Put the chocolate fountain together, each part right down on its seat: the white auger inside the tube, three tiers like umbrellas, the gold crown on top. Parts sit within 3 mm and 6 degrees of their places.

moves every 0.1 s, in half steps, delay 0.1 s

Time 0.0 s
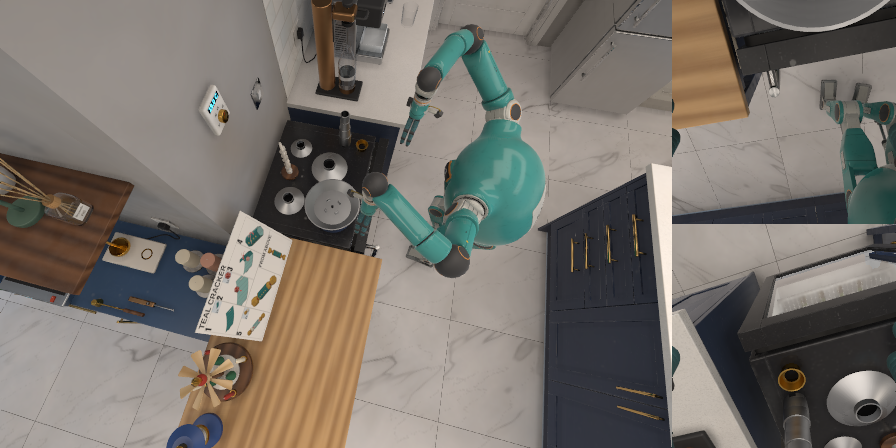C571 R565746430501600500453501412126t500425646i512574647m488574647e610702488 L520752344501600500547500588126t500575645i512426647m488426647e571708292

hold
B498498495
B492491483
B483483468
B475477454
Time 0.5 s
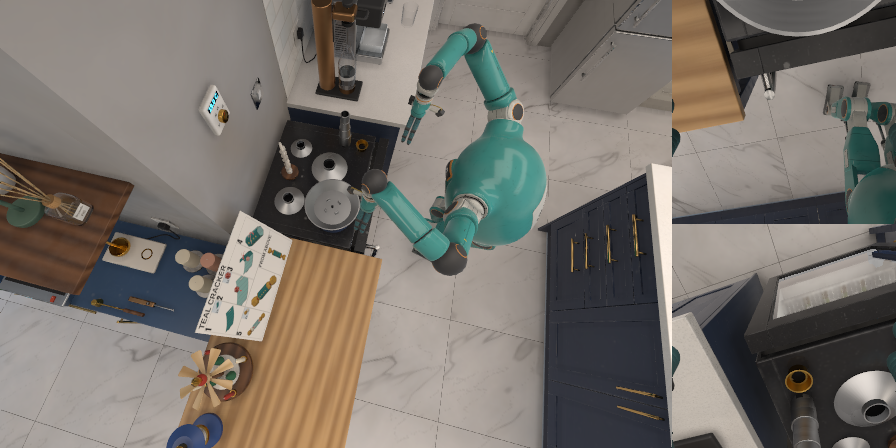C571 R569746433501600501450501413126t500425646i512574647m488574647e614702489 L520753348501600500550499587126t500575645i512426647m488426647e571708294

B471473445
B470471442
B471472444
B475477452
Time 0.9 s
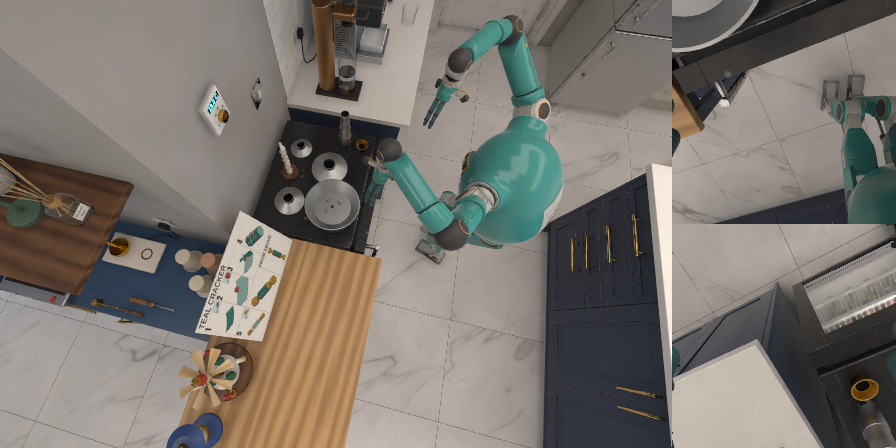C571 R595746450501600500437501422126t500425646i512574647m488574647e645702497 L534752374501600499563500578126t500575645i512426647m488426647e573707311

B482483465
B490491481
hold
hold
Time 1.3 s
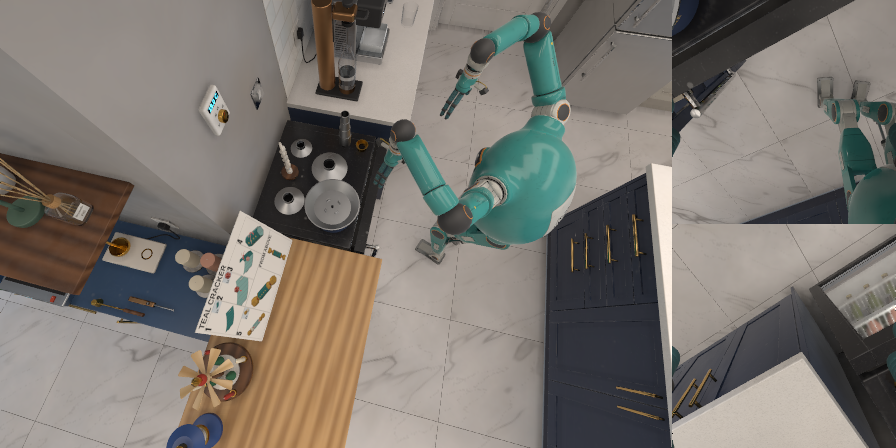C571 R611746456500600500430500428126t500425646i512574647m488574647e669702500 L543752387500600499570500571126t500575645i512426647m488426647e576707322

hold
hold
hold
hold
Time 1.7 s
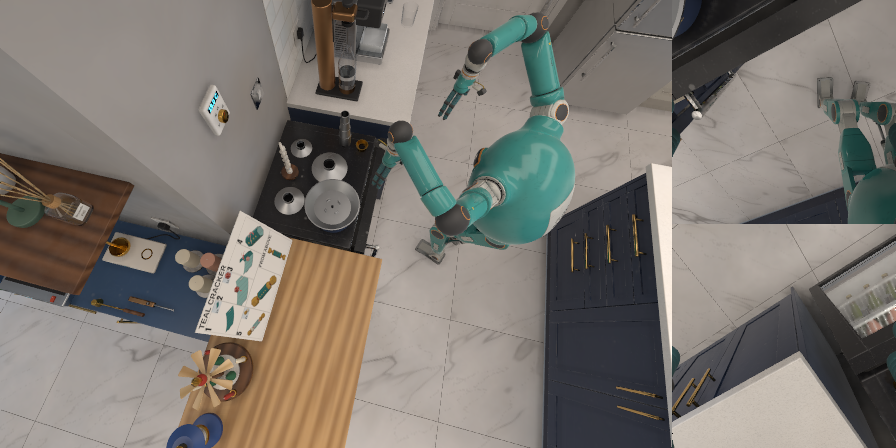C571 R609746456501600500430501428126t500425646i512574647m488574647e668702500 L541752386501600500570500572126t500575645i512426647m488426647e576708322

hold
L488500503501498504500t500496500i500504500m500504500
L475498508504498507500t500488500i500512500m500512500
L456498515508496515500t500488500i500512500m500512500
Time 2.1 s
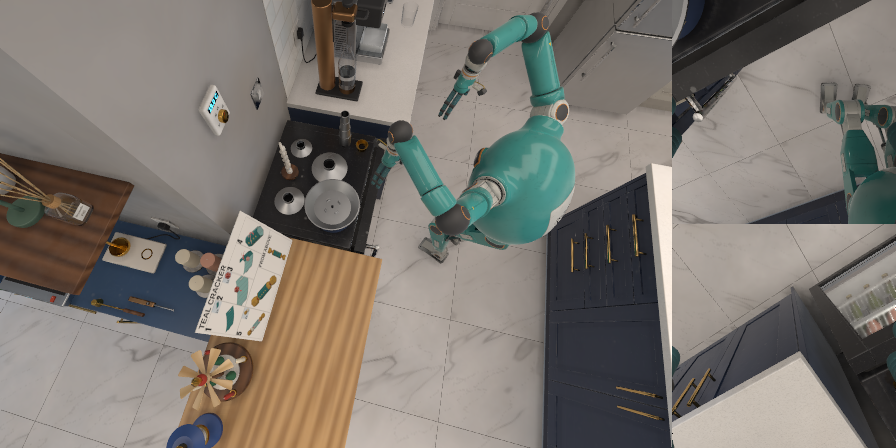C571 R609746456501600500430501428126t500425646i512574647m488574647e668702500 L540752387499600500569501572126t500573646i512428647m488428647e576707322

L439498521512492522500t500490500i500511500m500511500
L430500524515490527500t500493500i500511500m500511500
L428502524516490529500t500494500i500511500m500511500
L432502523516490531500t500494500i500511500m500511500
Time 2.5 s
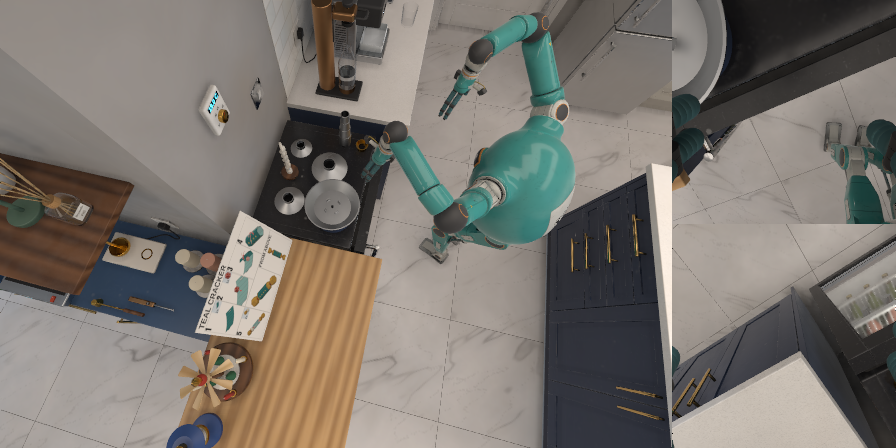C571 R609746456501600500430501428126t500425646i512574647m488574647e668702500 L526752392483598509564505576099t500560646i512443647m488443647e575708323

L435504522518488533500t500494500i500511500m500511500
L439506521518488533500t500493500i500504500m500504500
L441506521516488531500t500492500i500504500m500504500
L443506520516490531500t500491500i500504500m500504500
